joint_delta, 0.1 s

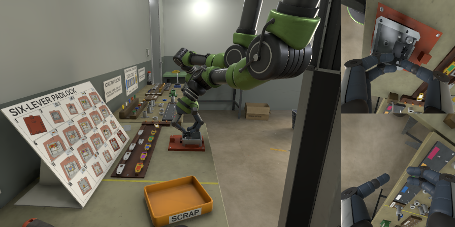R joints 46 2 94 -40 -102 -84, 296 -542 107, 0 0 -100, 85 53 0, 32, tips 0 -25 130, 12 24 131, -12 24 131. L joints -67 12 70 -41 -79 -91, 329 -175 41, 0 1 -100, 96 26 0, 10, tips 0 14 129, 12 -17 131, -12 -9 128. Torso joints 816. Base. Camera 330 602 372, 8 -95 -30, -100 -8 -2

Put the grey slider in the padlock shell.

R500500500500500500501t500500499i500500500m500500500 L500500494499505504490t500495497i500508496m500499500 B500500500
